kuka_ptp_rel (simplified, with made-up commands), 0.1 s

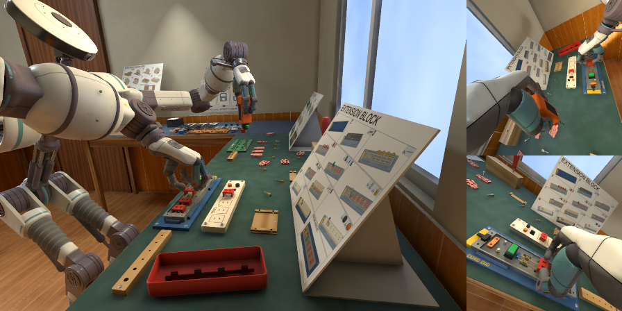R joints -36 136 64 134 49 -71 96, 631 -70 42, 3 1 -100, 100 8 3, 12, tips 24 34 134, 26 78 136, 9 56 79. L joints 111 64 -49 108 97 -81 -7, 703 288 241, -1 0 -100, -64 77 1, 36, tips 21 -29 153, 30 -85 154, 6 -86 154. Torso joints 275. Base. Camera 975 -629 329, -32 90 -28, 95 32 -6

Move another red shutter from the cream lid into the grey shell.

R: PTP_REL {A1 -0.08, A2 -0.24, A3 0.05, A4 -0.15, A5 0.28, A6 0.48, A7 -0.20}
R: GRIP(0.0)
L: GRIP(21.0)
